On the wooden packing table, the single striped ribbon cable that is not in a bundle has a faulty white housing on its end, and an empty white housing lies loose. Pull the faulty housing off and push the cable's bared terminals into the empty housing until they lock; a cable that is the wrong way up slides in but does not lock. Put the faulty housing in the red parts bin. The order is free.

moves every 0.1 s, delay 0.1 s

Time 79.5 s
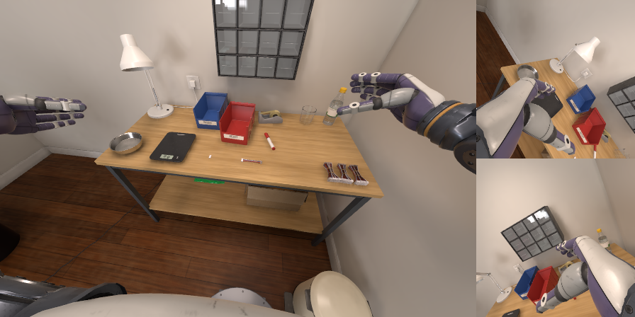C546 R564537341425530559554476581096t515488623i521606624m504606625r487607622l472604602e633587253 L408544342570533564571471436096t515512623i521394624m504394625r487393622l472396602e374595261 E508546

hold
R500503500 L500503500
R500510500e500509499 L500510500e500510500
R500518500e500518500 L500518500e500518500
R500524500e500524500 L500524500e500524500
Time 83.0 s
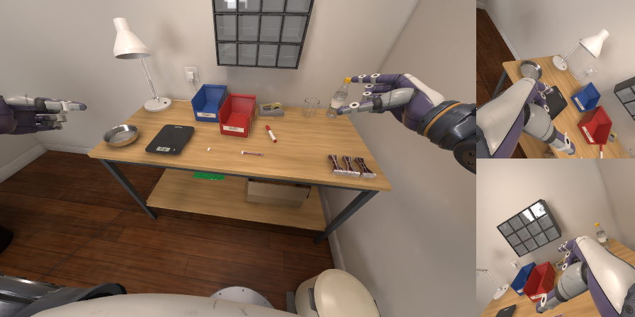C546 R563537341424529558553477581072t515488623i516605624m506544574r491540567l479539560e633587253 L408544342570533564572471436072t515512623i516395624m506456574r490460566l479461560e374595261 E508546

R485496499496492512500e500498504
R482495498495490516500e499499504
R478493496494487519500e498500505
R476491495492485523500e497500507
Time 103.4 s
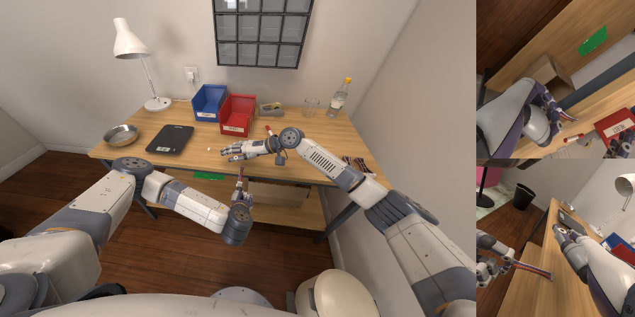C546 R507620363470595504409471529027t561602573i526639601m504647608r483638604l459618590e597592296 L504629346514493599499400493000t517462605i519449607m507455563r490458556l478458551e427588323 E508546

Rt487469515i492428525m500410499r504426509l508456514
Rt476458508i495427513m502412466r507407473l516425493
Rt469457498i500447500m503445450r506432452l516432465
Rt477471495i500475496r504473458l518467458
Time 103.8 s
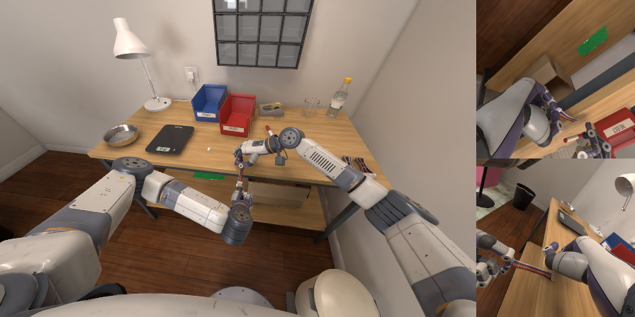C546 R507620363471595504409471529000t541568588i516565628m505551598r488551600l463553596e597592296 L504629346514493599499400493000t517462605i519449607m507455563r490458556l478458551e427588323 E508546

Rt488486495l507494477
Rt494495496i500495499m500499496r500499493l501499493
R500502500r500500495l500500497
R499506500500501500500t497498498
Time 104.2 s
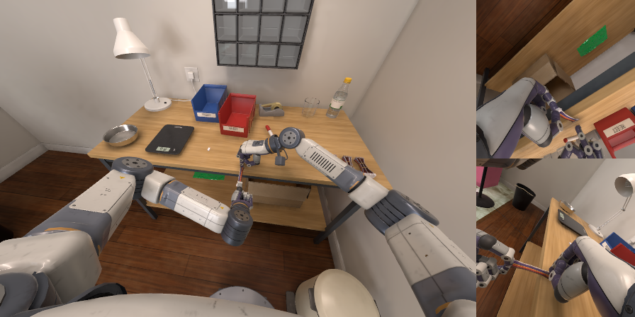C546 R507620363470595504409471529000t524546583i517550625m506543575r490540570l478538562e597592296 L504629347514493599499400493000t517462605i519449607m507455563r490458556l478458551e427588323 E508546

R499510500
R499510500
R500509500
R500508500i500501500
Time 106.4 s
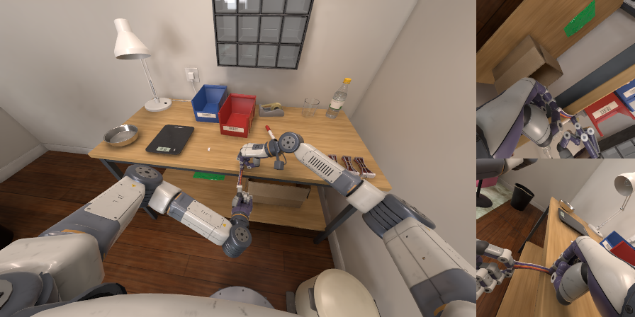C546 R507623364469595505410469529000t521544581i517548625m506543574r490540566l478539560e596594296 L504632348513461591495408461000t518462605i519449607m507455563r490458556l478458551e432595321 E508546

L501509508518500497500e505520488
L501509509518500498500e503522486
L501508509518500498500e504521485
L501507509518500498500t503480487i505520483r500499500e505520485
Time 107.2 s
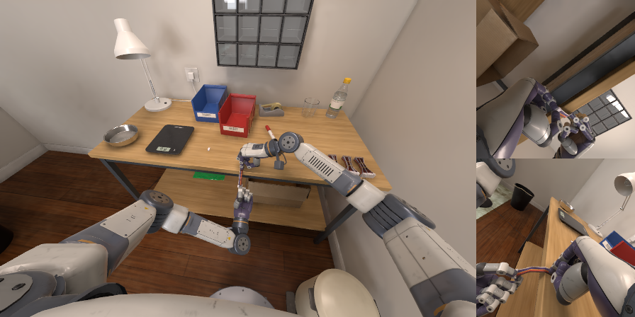C546 R507623364469595505410469529000t521544581i517548625m506543574r490540566l478539560e596594296 L505636352508420559489440420000t518462605i519449607m507455563r490457556l478458551e437611310 E508546

L501506511518500497500e517515485
L501505511517500498500e520514485
L501504511516500498500e522513485
L500504508510500499500e516509488
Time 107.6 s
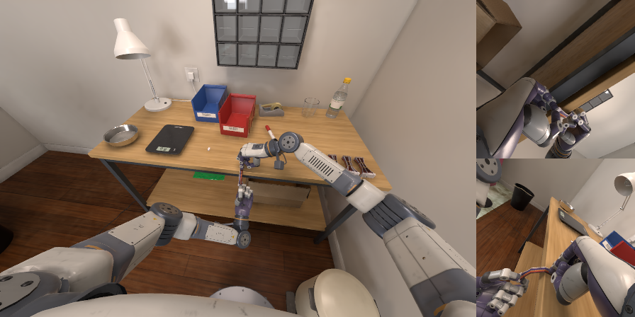C546 R507623364469595505410469529000t521544581i517548625m506543574r490540566l478539560e596594296 L505638354505408539487461409000t518462605i519449607m507455563r490457556l478458551e445618304 E508546

L499505503e506506492
L499507500e502506493
L499510498e502507491
L499510498e502506493
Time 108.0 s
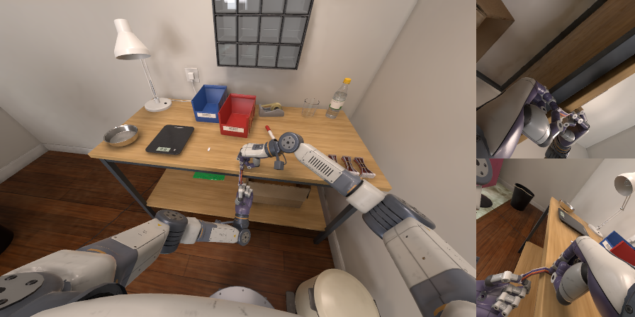C546 R507624364469595505410469529000t521544581i517548625m506543574r490540566l478539560e596594296 L505639355504405530486470406000t517461606i519448608m507455563r490457556l478458551e449621300 E508546

hold
Li505520481
Ri500500499
hold
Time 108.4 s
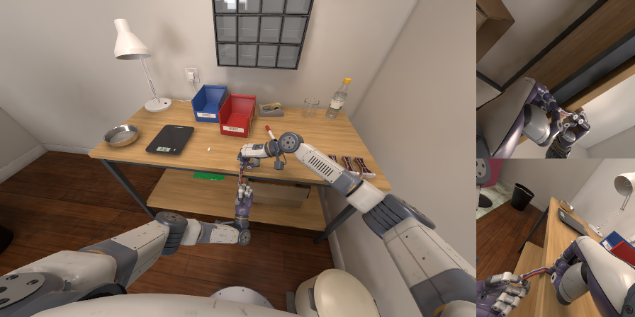C545 R507624364469595505410469529000t521544581i517548625m506543574r490540566l478539560e596594296 L505640355504405530487470406000t517461606i519448608m507455563r490457556l478458551e449622299 E508546

L499509498
Ri499504501 L499511497
Ri500498500 L499513496
Ri500496499 L499515495499500500500t504479483i505520482
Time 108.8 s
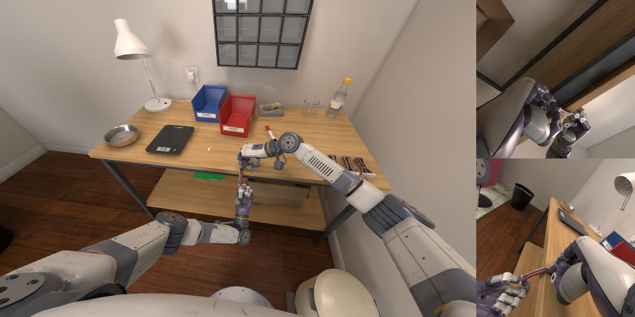C545 R507624364469595505410469529000t521544581i517549624m506543574r490540566l478539560e596594296 L505640356504405530487470406000t517461607i519448609m507455563r490457556l478458551e450622299 E508546

Ri501495499 L499517495
Ri501494498 L499518494
Ri501497499 L498519493496500501500
Ri501494498 L498521492492500501500
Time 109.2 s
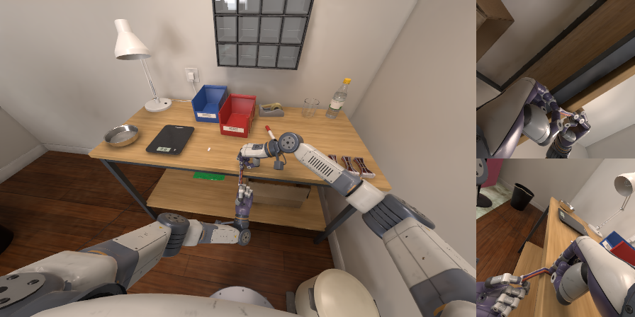C545 R507624364469595505410469529000t521544581i517548624m506543574r490540566l478539560e596594296 L505641355504404529487470405000t518460607i519447611m507455563r490457556l478458551e451622298 E508546

Ri501494497 L498519493490500501500t504477482i507526474
Ri501493497 L498520492489500502500
Ri501493497 L498521492491500502500
Ri501494497 L499522493t504476481i508527471
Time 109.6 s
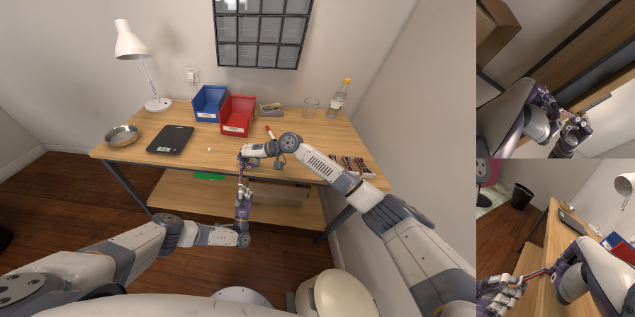C545 R507624364469595506410469529000t521544581i517547624m506543574r490540566l478539560e596594296 L505642355505408538487462409000t518459607i518446613m507455563r490457556l478458551e447622299 E508546

R502516500i501493497 L499523493
L499524492
Ri501494497 L498525492
Ri501492497 L498526492
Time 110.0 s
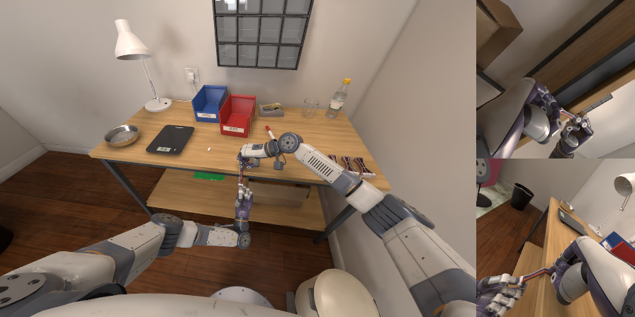C545 R507624365469595506410469529000t521544581i517547624m506543574r490540566l478539560e596595296 L505642355505408539487461409000t518458608i518446614m507455563r490457556l478458551e446622299 E508546

L499527491
hold
Ri502488494 L498528491
R502516501498500498500i502488494 L498528491
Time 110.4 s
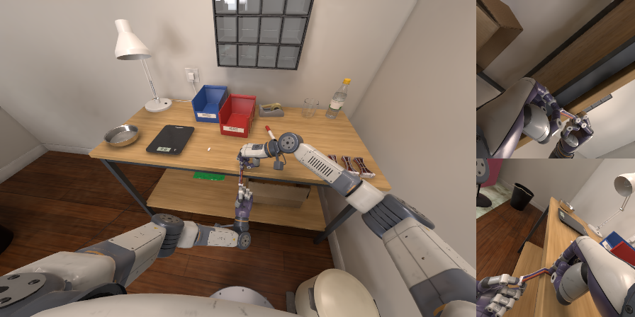C545 R507624365469595506410469529000t521544581i517547624m506543574r490540566l478539560e596595296 L505642355505408538487462409000t517459609i518446616m507455563r490457556l478458551e447623298 E508546

L498528490t505474478i509528467
Ri500495498 L501510497t500499500i500499498m500501504r500501503l501501503
Ri500497499 Lt501497499i501502497m500501506r500502505l501502505
L500503501t502489494i502509492m500501506r500502505
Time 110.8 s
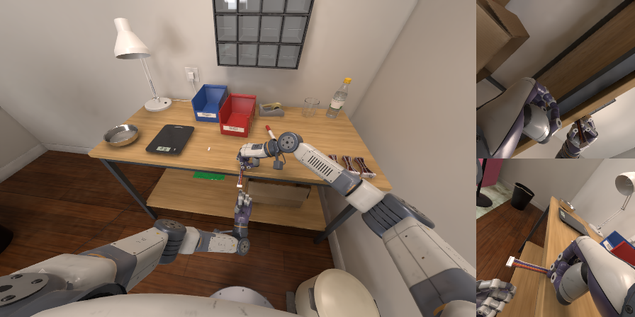C546 R506624364470595505409469530000t521544581i519537620m506543574r490540566l478539560e596594296 L505649352506409541487458410000t517457606i519448610m507456565r490458558l478459552e449625294 E508546

Ri501496498 Lt505477482i506523478m500500501r500500501l500500501
Lt504479485i505522481m500499498r500499498l500499498
Ri501498499 Lt504482487i504519485m500500497
Ri500499499 Lt504484488i504516487m500500497r500499497l500499498
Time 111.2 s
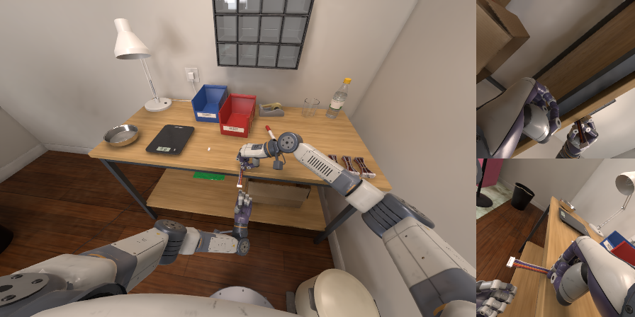C545 R506624364470595505409470530000t521543581i519536620m506543574r490540566l478539560e596594296 L505650352506409541487458410000t516456606i519448608m507456567r490458559l478459554e449625294 E508546

Ri500499500 Lm500500498
Ri499500500 Lt505483486i505516486
Ri499503502 Lt504485488i504515488m500500497r499499498l500499498
Lt503489490i504511490m500500497r499499498
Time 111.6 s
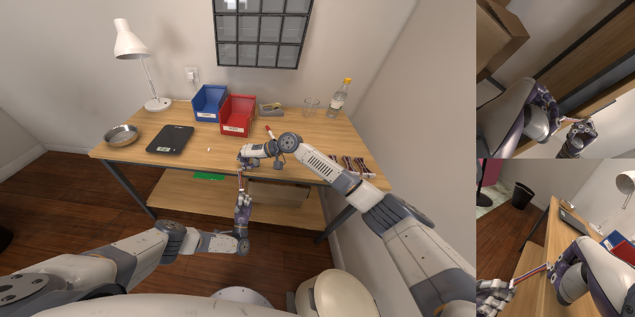C546 R506624364470595504409470530000t521543581i519536619m506543574r490540566l478539560e596594296 L505650351506409541487458410000t516456605i519448608m507456564r490457557l478459552e449625294 E508546

R502514501 Lt502493494i502507494r500499498l500499498
Ri498506502 Lt501498497i502502497m500499497r500499498l500499498
Ri497508503 Lt501503500i501498501m500499498r500499498
Ri497508503 Li501498501m500499502r500501501l501501501
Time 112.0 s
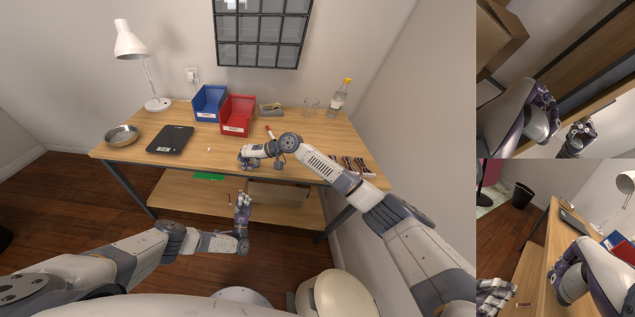C545 R507624364470595504409470530000t521542581i519537620m506543574r490540566l478539560e596594296 L504650352506409541487458410000t517457604i520447607m507455561r490456555l478457550e449625294 E508546

Ri497508502 Lm500500505r500502503l501502503
Ri497508502 Lt501496498i501504497m500501506r500502505l501502504
Ri496509503 Lt502486491i503513490
Ri496510503 Lt504479485i504519484m500500501r500500501
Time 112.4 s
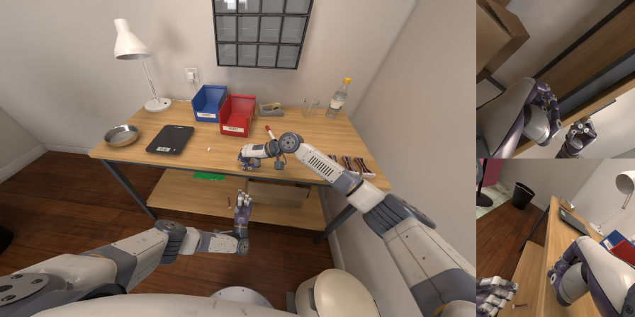C545 R507624364470595504409470530000t521542581i519540621m506543574r490540566l478539560e596594296 L504650352506409541487458410000t517459604i521447607m507455565r490458557l478459552e449625294 E508546

Ri496511503 Lt504482487i504516487m500500497r500499497l500499498
R499512501i496512503 L499501501498500500500t504485489i505513490m500500498r500500498l500500498
R499502501i495512504 L496498497491503498500t502493494i503506495m500501500r500501500l501500500
R498490502i495513504 L491493492483506496500t501507500i501492500m500500502r500501502l500500503
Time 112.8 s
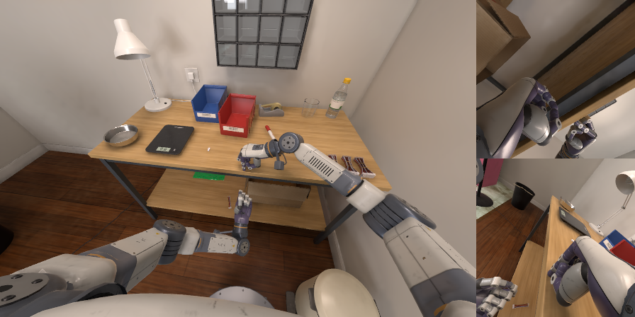C546 R507624364470595504409470530000t521542581i518542622m506543574r490540566l478539560e596594296 L504650351506410543487456411000t517458603i519448606m507456564r490458557l478459552e448625294 E508546

R498476501i495512503 L488489487477508495500t500518503i498482503m499499508r500501507l500501504
R500464500i498503501 L487485485474509495500t499520503i494480504r500501505l501503505
R504460499501501501500i500497499 L488485484473510494500t499514502i495488502m500500506l501502505
R506462499i501495499 L487485486473509492500t499504500i498497500m500501504r500500502e453479504
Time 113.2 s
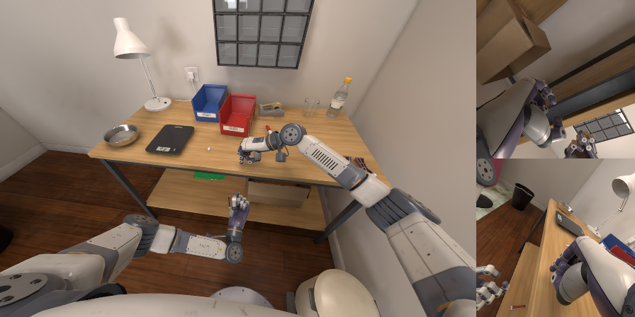C546 R507614363471595504409471530000t521544581i516553626m506543574r490540566l478539560e597590297 L500646347507429570474431432016t517474606i519430608m506455571r490460563l479461557e428621296 E508546

R508462499500501502500 L487486488472508490500i499501500r500500502e458477504
R509463499500501502500 L487487491473506489500t500498501i499502500r500500502
R510463499500502502500 L487488494473505488500t501498500i500502500r500500502
R509463498500502502500e510483501 L487489496473504487500t501498501i500502500
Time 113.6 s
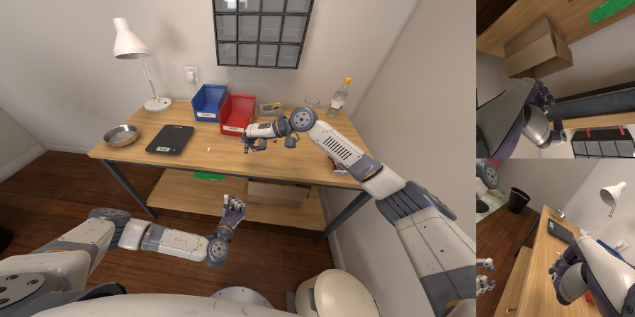C546 R510600363469595505410469531000t521544581i517547624m506543574r490540566l478539560e600584298 L495642343507456589460417462017t516476606i518430608m506457574r490460565l479461559e410612297 E508546

R510463498501502502500e510482501 L487489498473502486500
R511463499501502502500e509483501 L487490499473501485500
R511463498500501502500e507484501 L487490500474500485500i500501500
R511463498500501502500 L487492501474499485500
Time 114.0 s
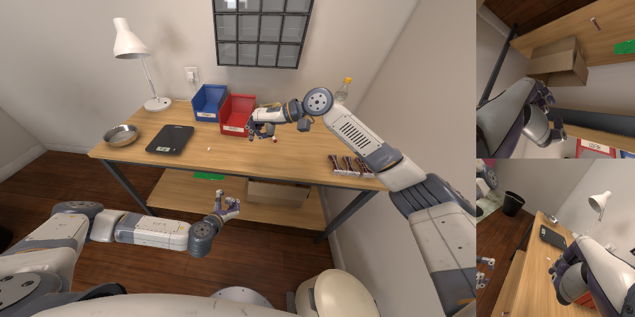C546 R514583362466594507412465534000t521544581i518547624m506543574r490540566l478539560e604577298 L489639342506496600441419500014t517474607i518432608m506457574r490460566l479461559e397602297 E508546

R510463498500502502500 L487492502474498485500t500499500i500501500
R511464499501502502500 L488493503473496485500
R511464499501502503500 L489492503473494485500
R512463498501502503500 L490493503473492486500
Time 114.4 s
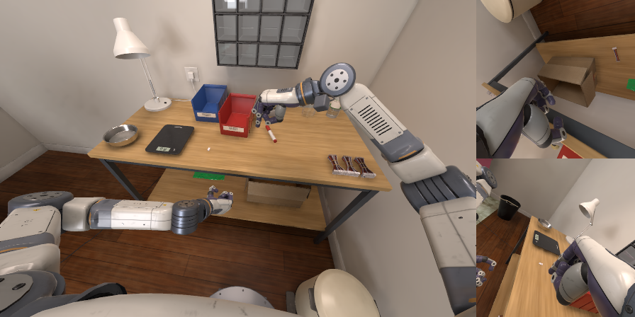C546 R518570362464593509414463535000t521544581i518547624m506543574r490540566l478539560e607571298 L484637343505526596427435521013t517473607i518433608m506457574r490460566l479461559e387590297 E508546

R512463498500502502500 L490494502473491488500
R511463498500502502500 L491495502473490489500
R511464498500502503500e504482500 L492496502474488489500
R511464499e504482499 L494497502474486490500
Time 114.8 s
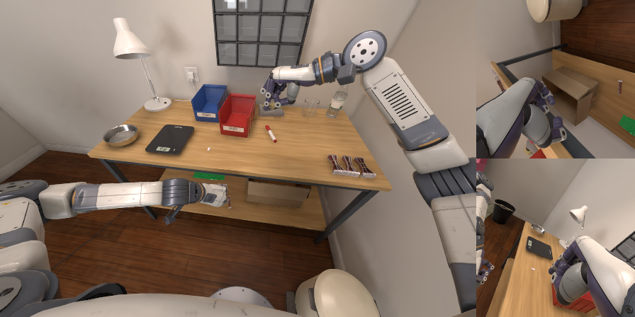C546 R523553361460591511417459538000t521544581i518547624m506543574r490540566l478539560e608565299 L480635343501563578413463531013t517473607i518433608m506457574r490460566l479461559e382580297 E508546

R512463498501501502500e502480501 L494497501474485492500
R511463498501502502500e502483500 L495498501474485493500
R511464498501502503500e502482500 L495498502474484493500e502492506
R511463499501502503500 L496498502474484494500e503494506
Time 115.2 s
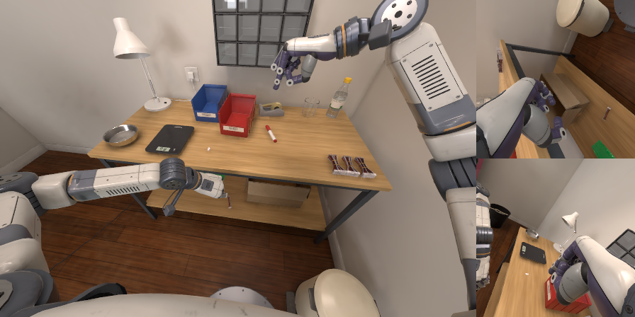C546 R528538360458590512419456539000t521544581i518547624m506543574r490540566l478539560e609557299 L477635343496586550404483521013t517473607i518433608m506457574r490460566l479461559e381575298 E508546

R512463499501502502500 L496499501475484494500e503495505
R512463498500502502500 L496500501475484494500
R510465498500502502500 L495500502476484495500
R509471498500502502500 L496499501479486496500
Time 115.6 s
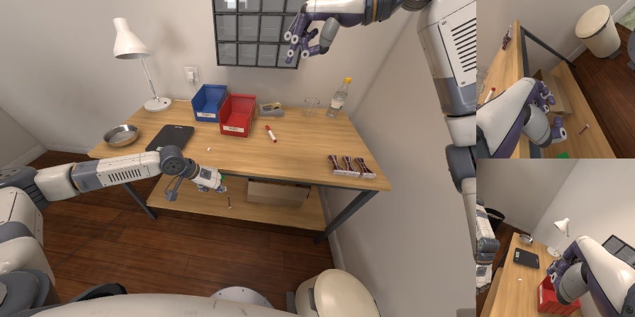C546 R532523360455588514422453541000t521544581i518547624m506543574r490540566l478539560e610549299 L476635342497599516400496502013t517473607i518433608m506457574r490460566l479461559e382573300 E508546

R507477499501501502500 L497500501483489496500
R505483499 L498500500488493497500
R503489500 L499501500493496498500
L499500500497498499500
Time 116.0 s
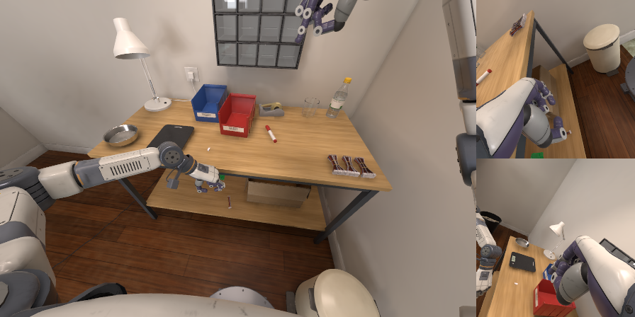C546 R535514359453587516423451542000t521544581i518547624m506543574r490540566l478539560e609544299 L475635341500600494401500489013t517473607i518433608m506457574r490460566l479461559e383574300 E508546

hold
hold
hold
R500501500 L500501500
R500503500e502503499 L500503500e501502501
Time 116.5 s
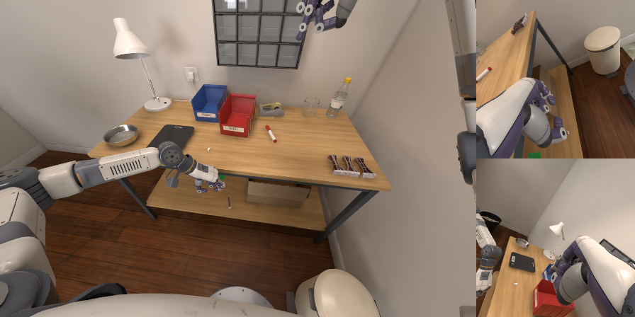C546 R535513359453587516423451542000t521544581i518547624m506543574r490540566l478539560e608543299 L475635341501600493401500488013t517473607i518433608m506457574r490460566l479461559e383574300 E508546

R500507500e501506499 L500507500e501506501
R500511500e501510499 L501510500e500510501
R500513500e500514500 L500513501e500514501
R500516500e500517500 L500516500e500517500
